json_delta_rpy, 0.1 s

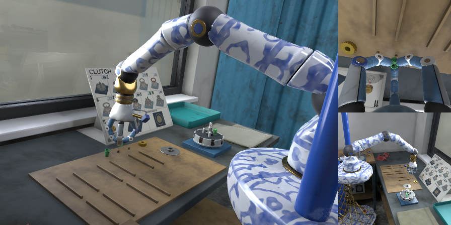R 555 343 43, 1 1 -100, -23 97 0, 12, tips 0 -15 132, 12 6 132, -12 6 132. Base. Camera -345 534 426, 90 -36 -27, -33 -93 13

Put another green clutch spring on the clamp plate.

{"arm": {"position": {"x": 3.2, "y": -19.6, "z": 9.4}, "rotation": {"roll": -0.5, "pitch": -0.1, "yaw": -0.5}, "grip": 0.00}}
